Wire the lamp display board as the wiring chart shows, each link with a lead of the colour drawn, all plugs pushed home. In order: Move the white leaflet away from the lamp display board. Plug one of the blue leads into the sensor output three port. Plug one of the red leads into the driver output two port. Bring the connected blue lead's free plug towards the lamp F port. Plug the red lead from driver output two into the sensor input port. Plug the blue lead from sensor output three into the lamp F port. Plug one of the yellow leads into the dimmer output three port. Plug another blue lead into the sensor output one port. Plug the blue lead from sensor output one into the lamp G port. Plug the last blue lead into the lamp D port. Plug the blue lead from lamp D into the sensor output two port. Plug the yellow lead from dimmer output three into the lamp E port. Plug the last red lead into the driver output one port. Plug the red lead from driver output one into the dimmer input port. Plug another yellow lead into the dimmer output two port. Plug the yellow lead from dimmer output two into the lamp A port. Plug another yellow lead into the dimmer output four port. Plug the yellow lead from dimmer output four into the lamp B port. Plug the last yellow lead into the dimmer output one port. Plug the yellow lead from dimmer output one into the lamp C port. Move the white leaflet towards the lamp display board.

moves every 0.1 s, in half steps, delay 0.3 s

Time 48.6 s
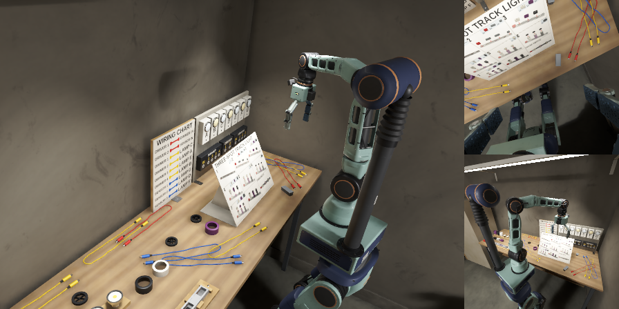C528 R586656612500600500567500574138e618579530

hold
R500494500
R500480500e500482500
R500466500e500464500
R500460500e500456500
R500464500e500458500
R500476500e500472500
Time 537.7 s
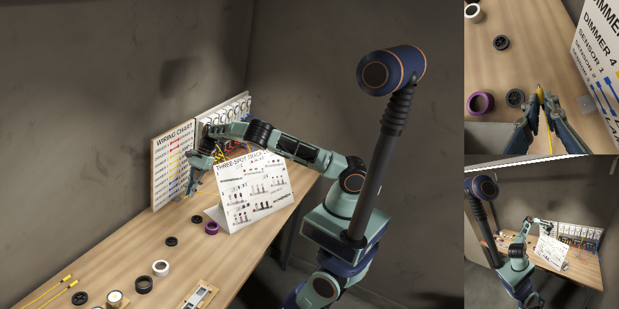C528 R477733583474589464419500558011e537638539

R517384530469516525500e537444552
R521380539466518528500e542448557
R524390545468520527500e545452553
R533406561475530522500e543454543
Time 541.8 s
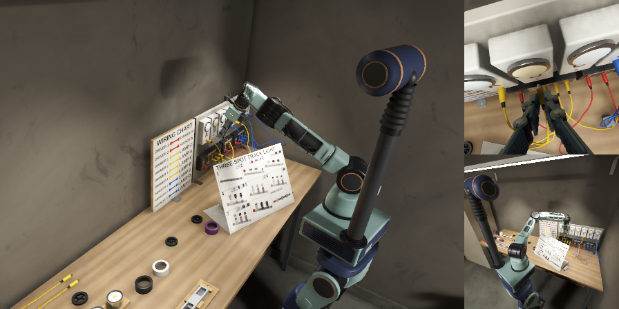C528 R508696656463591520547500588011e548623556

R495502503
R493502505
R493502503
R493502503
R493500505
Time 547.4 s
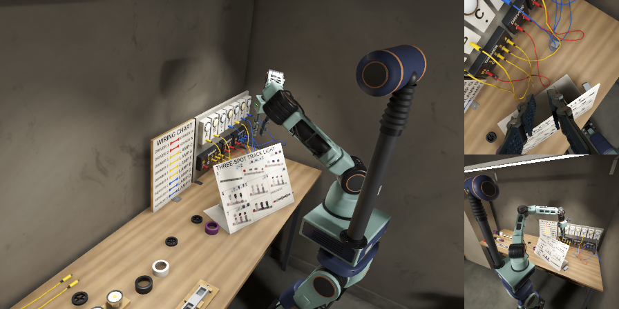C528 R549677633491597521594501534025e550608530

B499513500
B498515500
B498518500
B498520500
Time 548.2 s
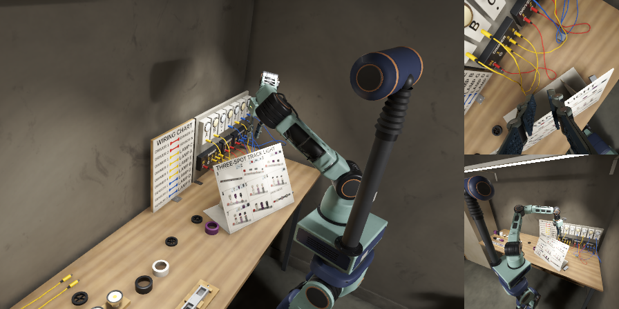C528 R542677623492597521594501534025e544608521

B497530500
B497531500
B496532500
B496534500
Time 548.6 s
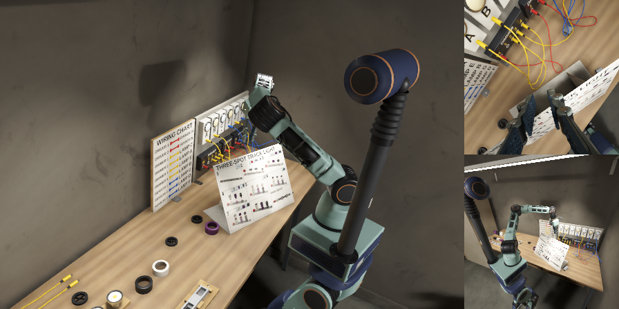C528 R535677614491597521594501534025e538608513

B496535500
B496536500
B496537500
B496538500
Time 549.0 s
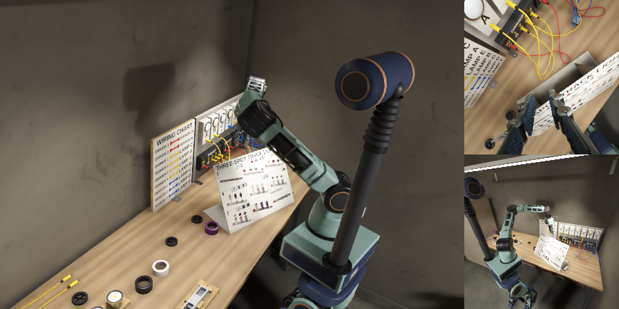C528 R525677601492597521594501534025e527608498

B496538499
B496540499
B496540500
B495541500
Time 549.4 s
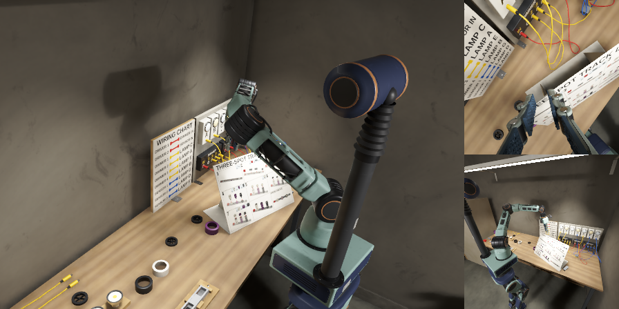C528 R516677588492597521594501534025e517608485

B495540500
B496539500
B496541500
B496540500
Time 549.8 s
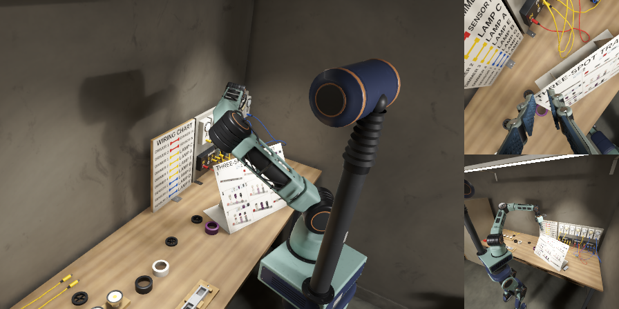C528 R505677573492597521594501534025e507608471

B496540500
B496539500
B495538500
B495537500
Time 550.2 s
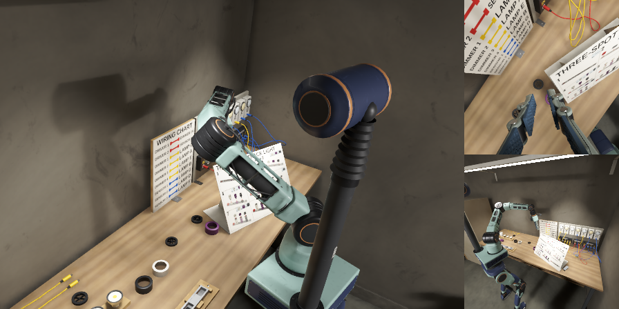C528 R496677561492597521594501534025e499608460

B496537500
B497536500
B497534500
B496532500
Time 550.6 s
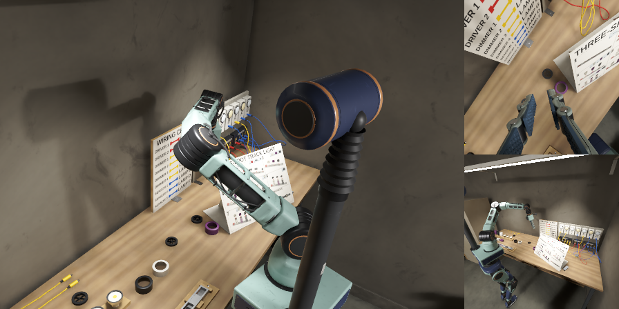C528 R487677548492597521594501534025e489608446

B496531500
B497529500
B497528500
B497526500
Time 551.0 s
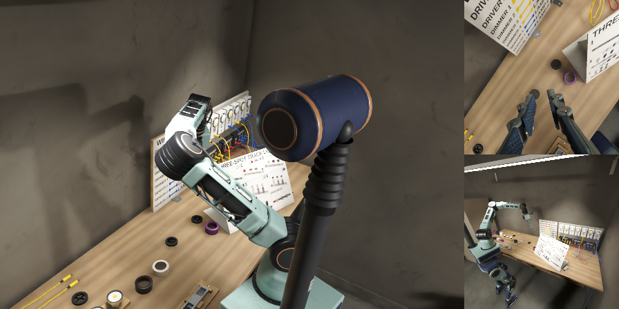C528 R477677534492597521594501534025e478608432

B497524500
B498522500
B498519499
B498517499
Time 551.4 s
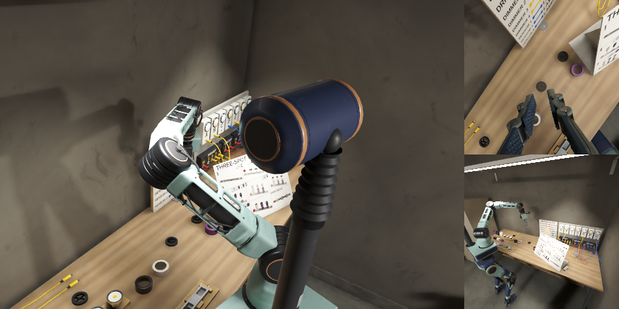C528 R470677525492597521594501534025e471608422

B498515500
B499513501
B499511500
B499508500
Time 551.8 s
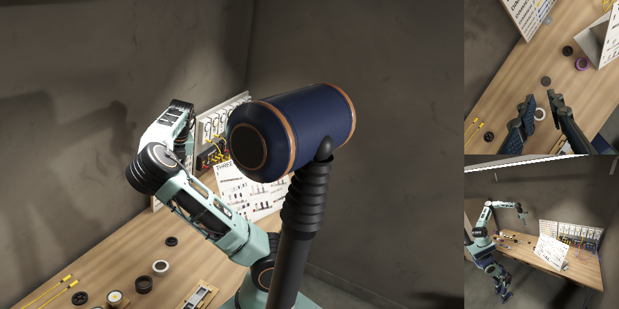C528 R466677519492597521594501534025e467608416

B499506500
hold
hold
hold
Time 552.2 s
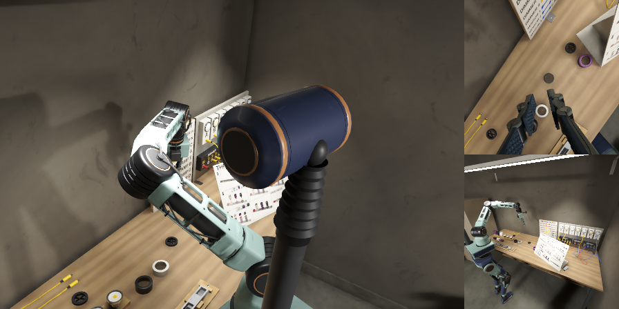C528 R463677516492597521594501534025e465608413

hold
hold
R485512491510504502500
R471524480520508504500
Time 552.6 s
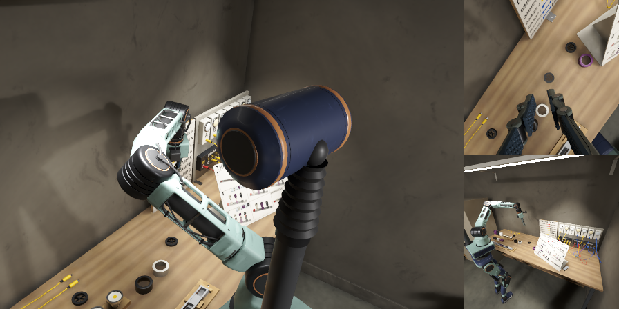C528 R463677516492597521594501534025e465608413

R456534465528512505500
R446540461535514509500e478550380
R441546456541516510500e479572366
R438550453541518510500e485592365
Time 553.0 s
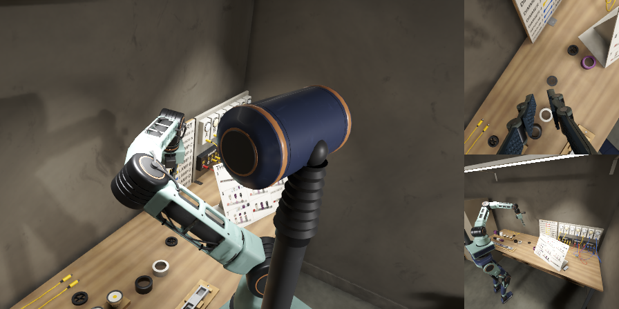C528 R458682512490594533596499529025e462611401

R429556446535520509500e492610372
R425558443525522507500e497618398
R422564440507522505500e497600438
R420566440487522504500e491568484
